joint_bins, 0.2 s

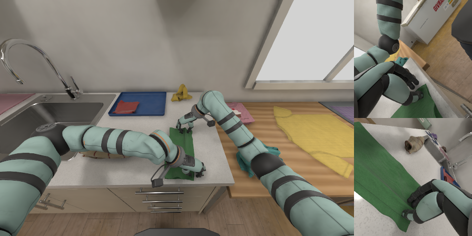R joints 58 22 -24 83 103 -109 -4, 531 -39 924, 0 -2 -100, 7 100 -2, 17, tips 13 24 105, 18 54 105, 3 54 105. L joints 77 40 -73 125 81 -57 25, 328 -60 925, 6 -10 -99, 4 99 -10, 14, tips 13 -26 104, 18 -53 105, 3 -53 105. Torso joints 234. Base. Head 0 35. Camera 153 0 1365, 73 0 -68, 0 -100 0

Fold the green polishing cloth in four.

127 129 129 128 129 128 127 80 128 125 128 128 131 128 128 131 128 129 126 128 127 128 128 129 84 128 132 128 128 126 128 128 125 128 128 128 128 128 128 128
